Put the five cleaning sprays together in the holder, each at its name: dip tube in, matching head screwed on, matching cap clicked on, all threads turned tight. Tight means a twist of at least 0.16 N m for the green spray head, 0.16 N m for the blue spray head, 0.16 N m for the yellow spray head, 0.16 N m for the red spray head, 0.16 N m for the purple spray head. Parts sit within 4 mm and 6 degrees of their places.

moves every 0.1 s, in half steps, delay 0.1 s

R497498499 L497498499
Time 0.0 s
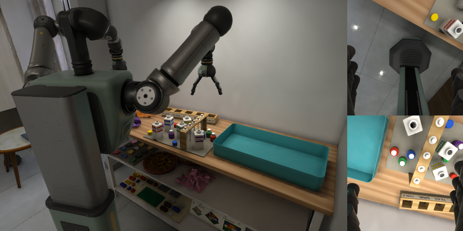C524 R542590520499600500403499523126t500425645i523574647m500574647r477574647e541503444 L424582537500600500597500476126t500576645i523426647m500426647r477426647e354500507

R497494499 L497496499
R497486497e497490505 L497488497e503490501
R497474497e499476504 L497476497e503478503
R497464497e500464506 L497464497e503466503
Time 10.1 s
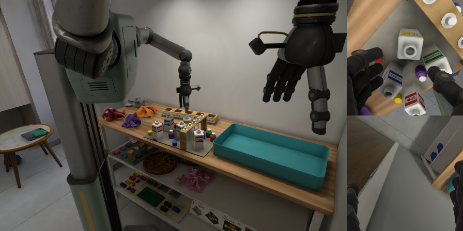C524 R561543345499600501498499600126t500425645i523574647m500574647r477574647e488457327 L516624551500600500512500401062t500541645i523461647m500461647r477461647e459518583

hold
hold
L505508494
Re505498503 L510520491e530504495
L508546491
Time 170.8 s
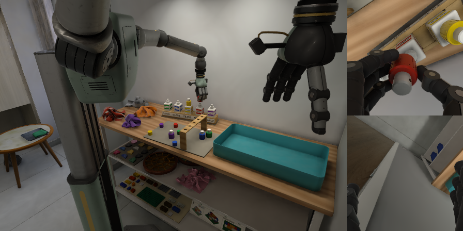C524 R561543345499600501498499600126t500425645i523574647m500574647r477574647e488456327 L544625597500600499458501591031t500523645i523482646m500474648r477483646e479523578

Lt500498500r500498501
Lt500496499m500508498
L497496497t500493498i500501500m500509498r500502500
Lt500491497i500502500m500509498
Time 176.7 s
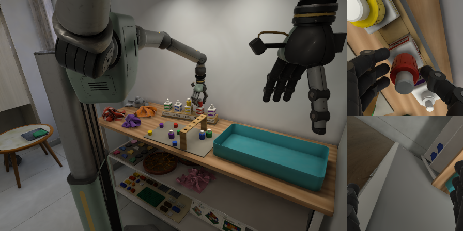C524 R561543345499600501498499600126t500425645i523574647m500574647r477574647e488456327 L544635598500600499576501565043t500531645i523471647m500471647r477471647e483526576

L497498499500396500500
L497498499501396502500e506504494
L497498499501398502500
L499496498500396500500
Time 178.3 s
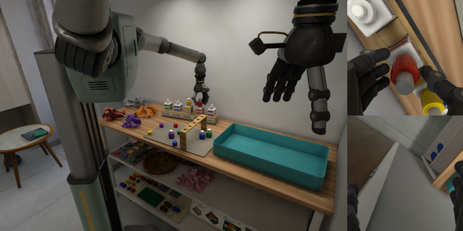C524 R561543345499600501498499600126t500425645i523574647m500574647r477574647e488456327 L544635598500600499420499440043t500531645i523471647m500471647r477471647e481533575

L499496496500432500500
L496496495500462500500t500494500i500505500m500505500r500505500
L496498495500492500500t500495500i500505500m500505500r500504500
L495498497500524500500t500496499i500502500m500502500r500501500
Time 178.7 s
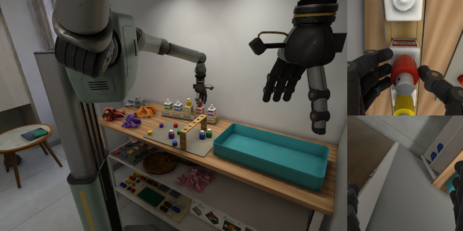C524 R561543345499600501498499600126t500425645i523574647m500574647r477574647e488456327 L544635597500600499451499413034t500526645i523475647m500475647r477476647e480534575

L495498497500554500500t500491497i500504499m500505499r500503499
L496498499499580498500t500485495i500506498m500508498r500506498
L497498499499596498500t500486495m500509497e506488500
L497498499500602500500t500486495i500506498m500513496r500507498
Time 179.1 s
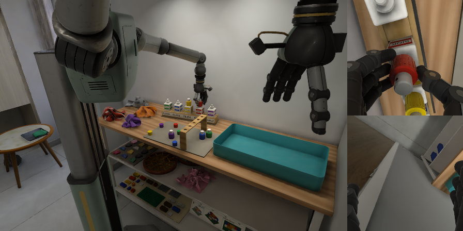C524 R561543345499600501498499600126t500425645i523574647m500574647r477574647e488456327 L543636597500600499418499443030t500521644i523481646m500473647r477481645e480532576

L498496501500602500500t500489496m500515496r500504499
L498498501500602500500t500492498i500502500m500512498r500502500
L498498501500602500500t500494499i500499501m500511498r500500501
L497498499500604500500t500495499i500498501m500510498r500499501
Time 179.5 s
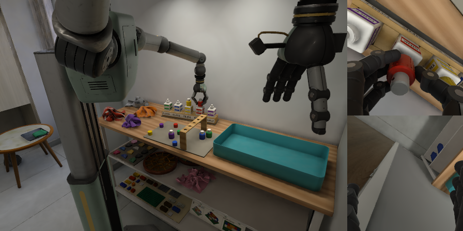C524 R561543345499600501498499600126t500425645i523574647m500574647r477574647e488456327 L543635598500600499400500506030t500520644i523485644m500472647r477485644e480531576

L499498498498604501500t500497499i500497501m500509498r500497501
L500498500498604501500t500498500i500497501r500497501
L500498500499602498500t500499500i500497501m500508499r500496501e510490499
L499498498499602498500t500499500i500497501m500507499
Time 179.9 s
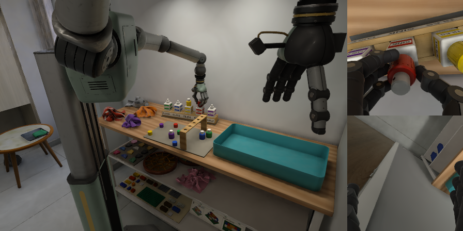C524 R561543345499600501498499600126t500425645i523574647m500574647r477574647e488456327 L544636598500600498440501580031t500521645i523482646m500473647r477482646e482529576

L499498498500604500500t500499500m500506499
L501498497500604500500t500499499i500498500r500498500
L499498498500604500500m500505499
L499500496499604498500m500504499
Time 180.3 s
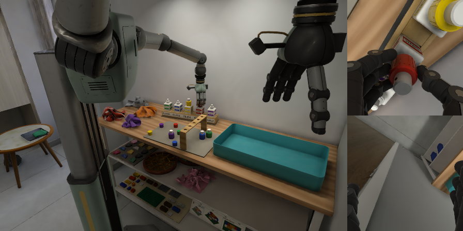C524 R561543345499600501498499600126t500425645i523574647m500574647r477574647e488456327 L544636598500600499503501600032t500523645i523480646m500474647r477480646e483528576

L499500496499604498500t500496499i500501500m500507498r500501500
L499498496500604500500t500493498i500502499m500508498r500503499e515488495
L501498496500604500500t500488497i500505499m500510498r500505499
L501498496499604498500t500486495i500505498m500511497r500506498
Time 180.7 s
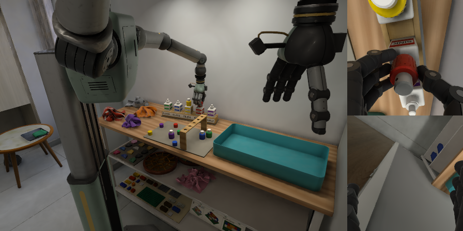C524 R561543345499600501498499600126t500425645i523574647m500574647r477574647e488456327 L544636598500600499578501563031t500523645i523481646m500475647r477481646e484525575

L499498496500604500500t500488496i500504499r500504499
L497498497500602500500t500491498i500501500m500510498r500501500
L499498496499600498500t500495499i500499501m500509498r500498501
L497498497499588498500t500497499i500497501m500509498r500497501
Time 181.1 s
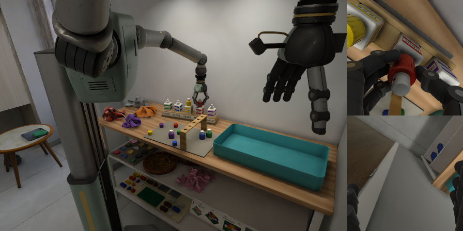C524 R561543345499600501498499600126t500425645i523574647m500574647r477574647e488456327 L545636598500600499600500491030t500521644i523484645m500473647r477484645e485524575

L497498497500568500500t500498500i500498501m500506499
L497496497500540500500t500499500i500500499m500502500r500501500
Lt500499499i500501499m500499500
Lt500500499r500501499
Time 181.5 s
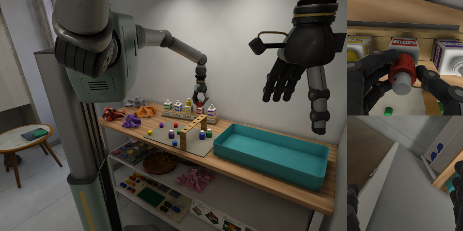C524 R561543345499600501498499600126t500425645i523574647m500574647r477574647e488456327 L544636597500600498587499451032t500522645i523483645m500473648r477483645e485523575

Li500499500m500499500r500499500
Lt500501500m500499500r500498500
Lt500503500i500496500m500497500r500496500
Lt500508500i500491501m500494499r500491500
Lt500508500i500490501m500495499r500490501
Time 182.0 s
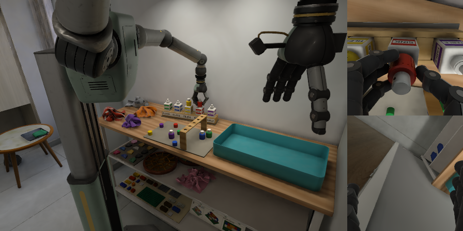C524 R561543345499600501498499600126t500425645i523574647m500574647r477574647e488456327 L544636597500600498587499451035t500523645i523482645m500471648r477482645e485523575

Li500491501m500498499
Li500495501m500501500r500495501
Li500497501m500503500r500497501
Lm500503500
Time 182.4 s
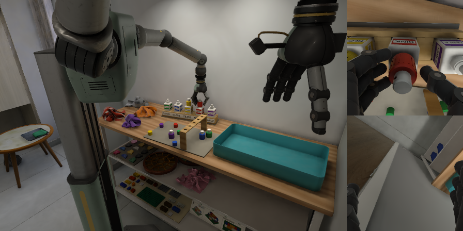C524 R561543345499600501498499600126t500425645i523574647m500574647r477574647e488456327 L544636597500600498587499451046t500530645i523472646m500467647r477473646e485523575

Lm500503500
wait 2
L497498499500472500500
L496498499502440499500
L494498500502414499500e501506502
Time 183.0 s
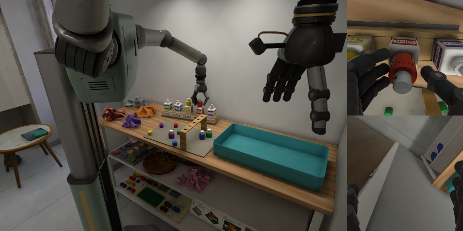C524 R561543345499600501498499600126t500425645i523574647m500574647r477574647e488456327 L544636597500600498591499458043t500531645i523471647m500470647r477471647e485523575

L497498499500400500500
L499498498500392500500
L497498499500390500500
L497498499500388500500
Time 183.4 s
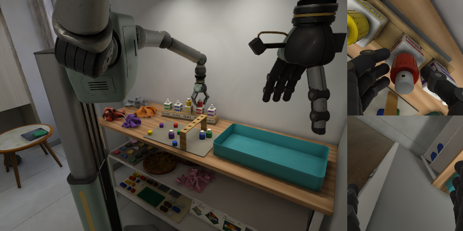C524 R561543345499600501498499600126t500425645i523574647m500574647r477574647e488456327 L544636598500600499593500538043t500531645i523471647m500470647r477471647e484525576

L497496499501390502500
L497496497501390502500
L497498497502390499500e502506499
L496498499502388499500
